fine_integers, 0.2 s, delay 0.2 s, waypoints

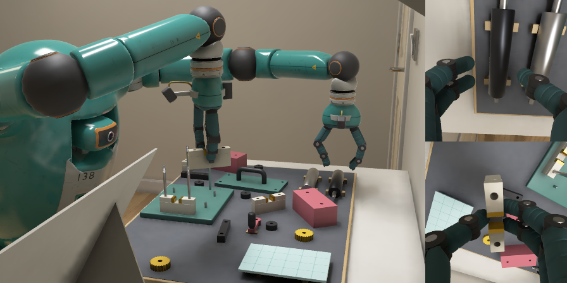R 485 -90 1000, 0 1 -100, -62 79 1, 10, tips 0 -15 145, 12 12 146, -12 12 146. L 656 294 886, 0 0 -100, -99 -15 0, 46, tips 0 32 145, 12 -31 147, -12 -31 147. Base. Camera 898 -932 1285, -42 87 -27, 90 43 -2
48534,-8981,100021,-10214,29674,102,1004,0,-1468,14494,1152,1244,14635,-1151,1248,14627,65556,29439,88650,-23808,20423,-11,4577,0,3172,14550,1152,-3114,14695,-1151,-3114,14695,0,0,0

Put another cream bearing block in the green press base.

43355,-368,100021,-7170,30576,325,0,0,560,13490,1151,-365,13882,-1151,-364,13878,65602,29476,88834,-23863,20326,-33,4609,0,3177,14580,1152,-3049,14706,-1151,-3049,14705,-27,42,-2
